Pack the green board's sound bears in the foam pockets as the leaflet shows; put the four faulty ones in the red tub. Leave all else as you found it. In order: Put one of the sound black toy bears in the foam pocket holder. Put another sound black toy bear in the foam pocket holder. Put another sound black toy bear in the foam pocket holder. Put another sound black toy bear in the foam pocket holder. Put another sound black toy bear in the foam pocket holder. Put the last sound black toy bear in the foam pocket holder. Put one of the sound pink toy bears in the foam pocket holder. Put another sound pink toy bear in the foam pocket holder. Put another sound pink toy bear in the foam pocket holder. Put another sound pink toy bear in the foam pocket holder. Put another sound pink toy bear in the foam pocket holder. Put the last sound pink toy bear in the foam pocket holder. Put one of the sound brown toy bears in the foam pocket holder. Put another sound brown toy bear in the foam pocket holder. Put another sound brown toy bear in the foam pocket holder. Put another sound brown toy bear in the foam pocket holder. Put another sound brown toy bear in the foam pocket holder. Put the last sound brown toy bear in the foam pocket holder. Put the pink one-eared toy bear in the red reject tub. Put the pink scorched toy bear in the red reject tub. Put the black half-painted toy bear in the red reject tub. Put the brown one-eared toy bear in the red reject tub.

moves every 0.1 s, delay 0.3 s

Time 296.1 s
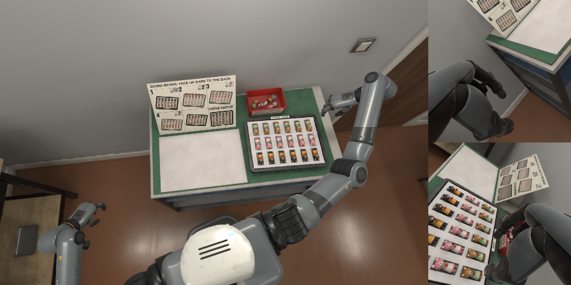C569 R627735373500600500401500516027t517517623i526576625m506544575r487540566e611696297 L377755268500600500480500402019t517478624i526429625m506457575r487459567e402705162

hold
hold
hold
hold
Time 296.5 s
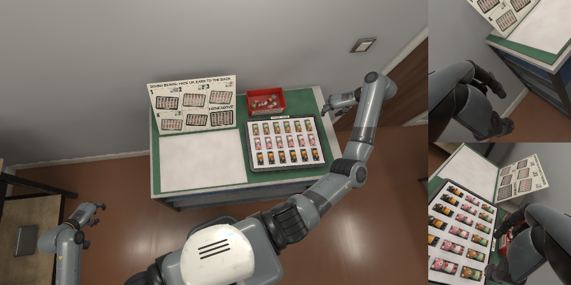C569 R627735373500600500401500516027t517517623i526576625m506544575r487540566e611696297 L377755268500600500480500402019t517478624i526429625m506457575r487459567e402705162

hold
hold
hold
hold
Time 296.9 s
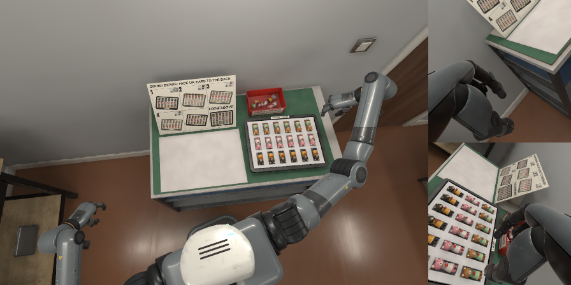C569 R627735373500600500401500516027t517517623i526576625m506544575r487540566e611696297 L377755268500600500480500402019t517478624i526429625m506457575r487459567e402705162

done
